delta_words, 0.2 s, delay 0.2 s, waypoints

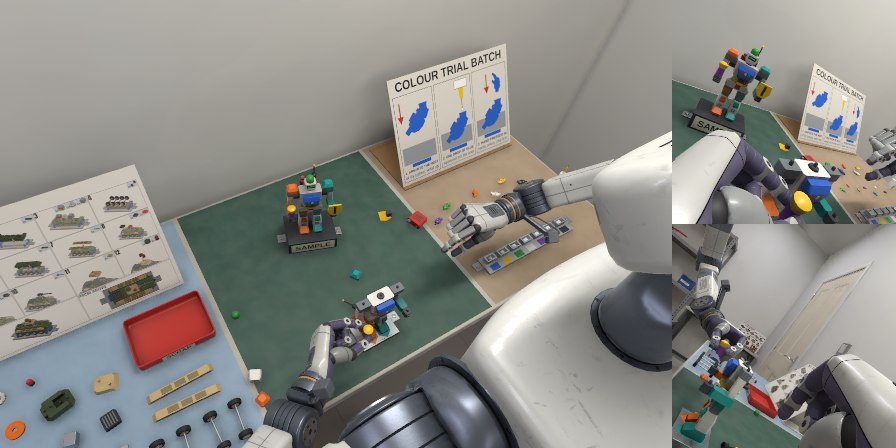R 295 809 569, -64 70 -30, -64 -71 -30, 19, tips 15 23 124, 15 71 126, 7 43 74, -10 41 66, -21 39 59. L 96 818 373, 85 32 43, 41 13 -90, 2, tips 15 -35 125, 16 -59 126, 6 -44 63, -10 -42 56, -22 -41 51. Base. Camera 960, 4 79 61, 100 -5 0

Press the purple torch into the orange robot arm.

R right 0 tipaway 1 open 1t500500500i500501500m500500500r500500500l500500499 L right 4 down 8 away 11 tipnear 7 ccw 5 tipright 2 close 2t501491497i501508497m500500502r500500500l500500500 B500500501
